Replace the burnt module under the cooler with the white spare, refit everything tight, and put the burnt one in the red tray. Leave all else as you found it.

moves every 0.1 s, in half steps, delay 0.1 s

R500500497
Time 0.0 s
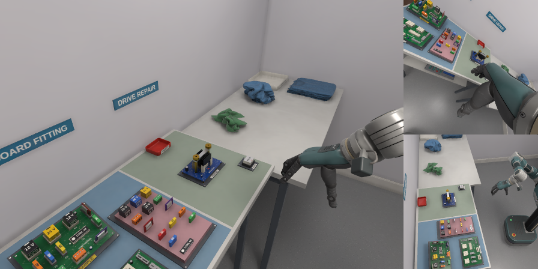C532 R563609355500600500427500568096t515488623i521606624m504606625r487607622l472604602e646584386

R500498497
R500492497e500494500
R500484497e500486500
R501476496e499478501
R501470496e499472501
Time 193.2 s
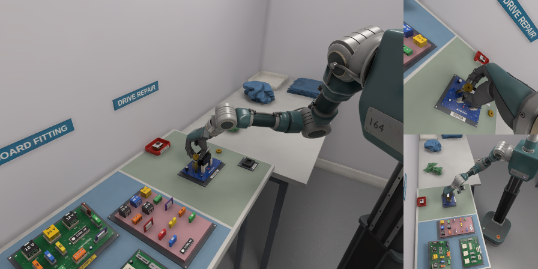C532 R495649440499600500421499561018t515530624i524564625m506562624r490543556l478542551e597612435

R499500499501624499500
R499500499501616499500
R500500497501604499500e397506424
R500500497501574499500
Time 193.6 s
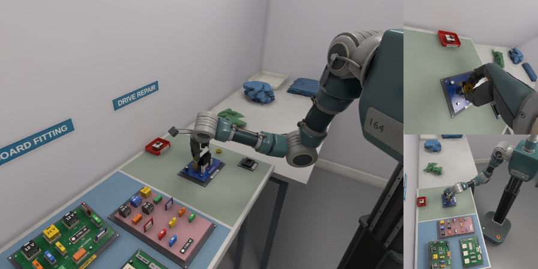C532 R494649440499600500493500600018t513530624i524563625m506562624r490543556l478542551e578621412

R501498499501536499500
hold
Rt505518494
Rt505517495i499494498
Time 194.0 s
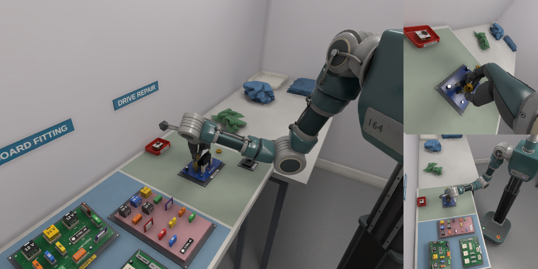C532 R494649440499600501527500596017t513530624i524563625m506563624r490543556l478542551e569621406

R501500499500496497500t502508498i499497499m500498499
R501500499500494497500t499500500i500499500m500501500
R500500500499480499500t499499500i500501500
R500500500499458499500t500499500i500502500m500502500
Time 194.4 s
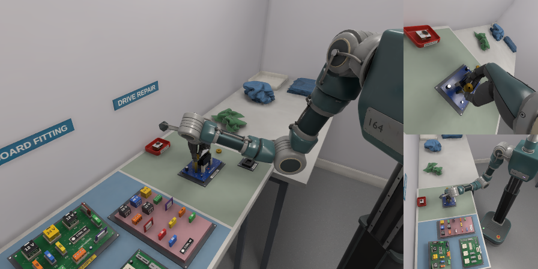C532 R494649440499600501525499597019t513529624i524564625m506563624r490543556l478542551e569621406

R503500500500428500500t500499500i500503500m500502500
R504500499501402499500t500498500i500504500m500503500e590490580
R504498499501384499500t500497499m500503500
R503498500499378499500
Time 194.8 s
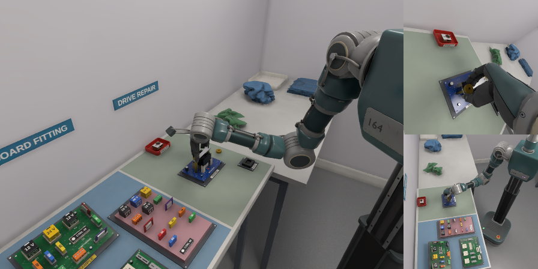C532 R494649441500600501481499598025t513526624i524567625m506566624r490543556l478542551e581621415

R501498499499376499500e584434625
R500498497499376499500t501499500i500501500m500501500r500499502l500499501
R500498497499378499500m500502501r500498506l501498505
R500500497497384500500t501500501i500501500r500499504l500498504
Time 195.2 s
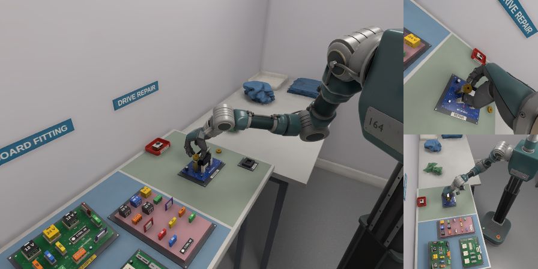C532 R494649441501600501413500550029t513524623i524569625m506568624r490543556l478542551e598609440

R500498497499392501500t501500501r500497504l501498506
R500498497499404501500i500501500m501501500r500498504
R500498497499414499500t501500500l501500504e447396572
R499498499499418499500
